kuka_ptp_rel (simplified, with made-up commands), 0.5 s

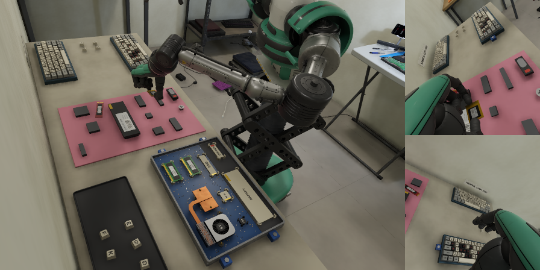R joints 108 41 -70 113 -109 99 -113, 490 -87 290, 0 0 -100, 100 0 0, 96, tips 15 -12 123, 21 106 124, 4 106 125, -13 107 122, -28 104 102. L joints 83 63 -71 97 102 -63 -30, 537 222 111, -1 1 -100, -51 86 1, 14, tips 17 -26 107, 17 -66 108, 6 -45 63, -10 -43 56, -22 -42 51. Torso joints 217. Base. Camera 568 937 620, -21 -71 -67, -98 16 14

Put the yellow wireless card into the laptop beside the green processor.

R: PTP_REL {A1 -0.03, A2 0.08, A3 0.02, A4 0.01, A5 0.01, A6 -0.04, A7 -0.05}
L: PTP_REL {A1 -1.58, A2 16.32, A3 -0.16, A4 16.44, A5 -17.56, A6 5.75, A7 39.15}
L: GRIP(0.0)
